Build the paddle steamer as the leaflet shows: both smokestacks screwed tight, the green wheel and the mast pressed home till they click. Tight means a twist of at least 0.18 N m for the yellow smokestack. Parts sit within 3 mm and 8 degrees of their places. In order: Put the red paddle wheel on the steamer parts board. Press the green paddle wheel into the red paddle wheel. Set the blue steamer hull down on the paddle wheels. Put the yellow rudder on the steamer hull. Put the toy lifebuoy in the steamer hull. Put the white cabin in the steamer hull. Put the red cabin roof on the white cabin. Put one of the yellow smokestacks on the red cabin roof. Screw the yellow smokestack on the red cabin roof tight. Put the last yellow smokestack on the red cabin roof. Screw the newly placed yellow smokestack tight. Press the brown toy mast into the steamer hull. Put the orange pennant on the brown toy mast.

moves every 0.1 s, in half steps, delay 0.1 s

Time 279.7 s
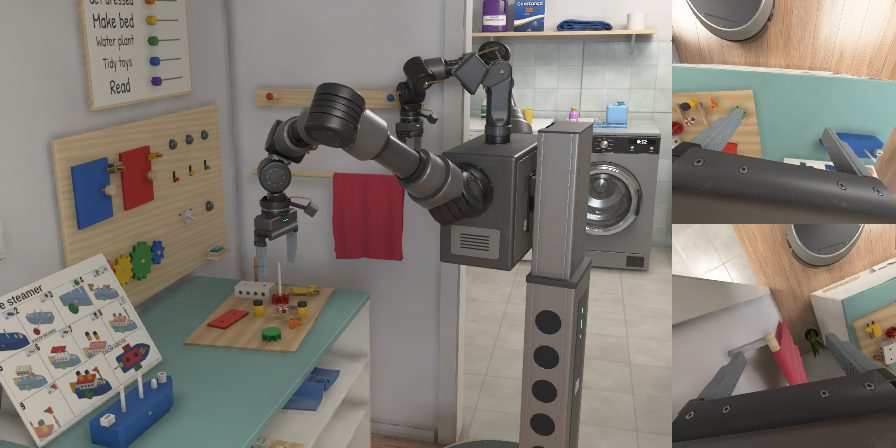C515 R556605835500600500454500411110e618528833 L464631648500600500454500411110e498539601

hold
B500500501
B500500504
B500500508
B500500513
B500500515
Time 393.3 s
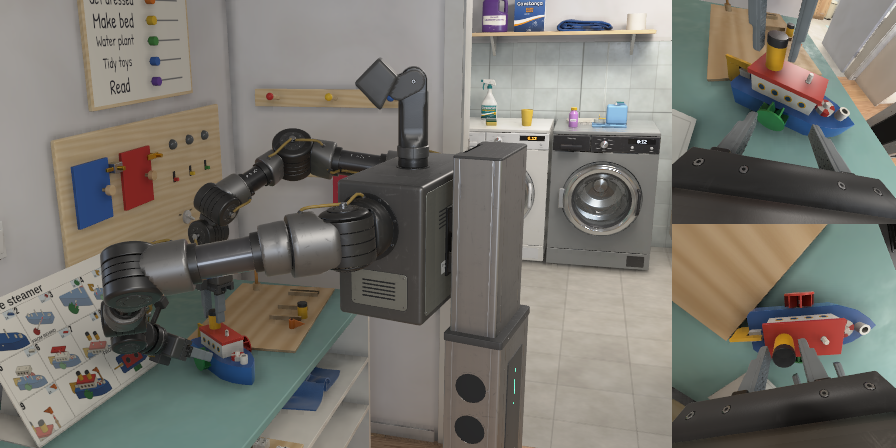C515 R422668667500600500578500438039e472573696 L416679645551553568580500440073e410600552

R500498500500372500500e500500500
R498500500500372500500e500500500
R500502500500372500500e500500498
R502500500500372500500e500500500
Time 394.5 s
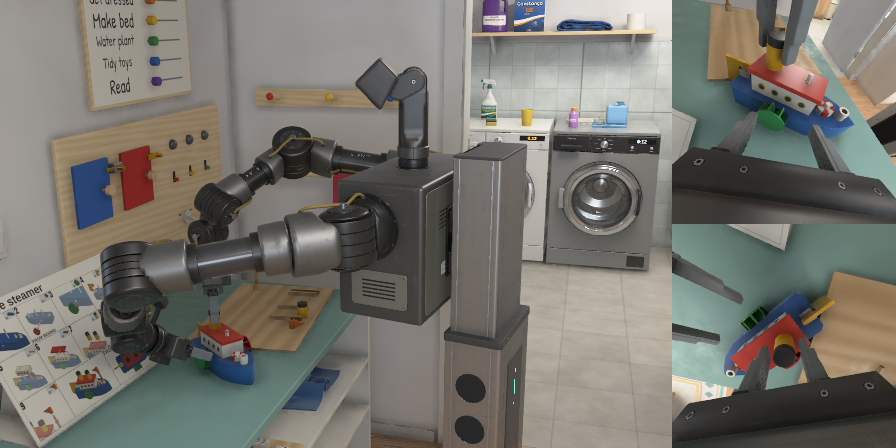C515 R422668667500600500468500595039e472572695 L416679645551553568580500440073e410600552

R500500500500372500500e500498500
R500500500500372500500e500500500
R500500500498372500500e500500502
R500500500500372500500e500502502
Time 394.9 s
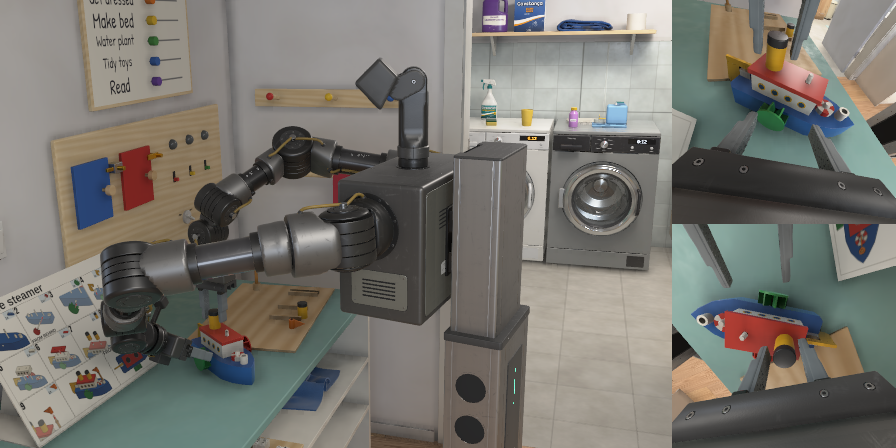C515 R422668667500600500408500538039e472572695 L416679645551553568580500440073e410600552

R500498502500372500500
R502498500500374500500
R500498500500398500460
R502500500500442500500
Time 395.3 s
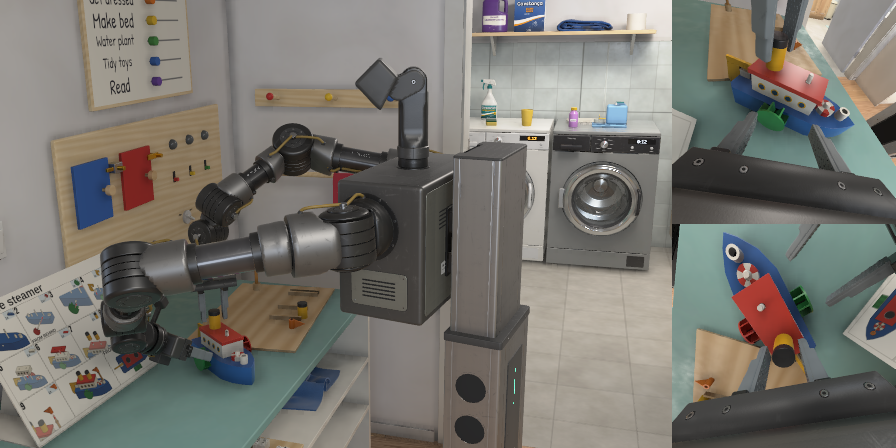C515 R422668667500600500410500456039e472570694 L416679645551553568580500440073e410600552

R500500500
hold
hold
hold
hold
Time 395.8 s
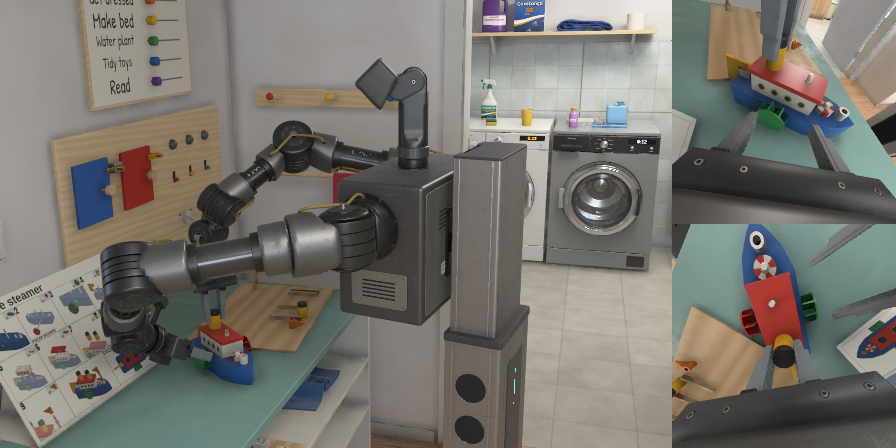C515 R422668667500600500418500442026e472568693 L416679645551553568580500440073e410600552

hold
R500500500500548500500
R500500500500594500500
R500500500500624500500
R500500500500628500500
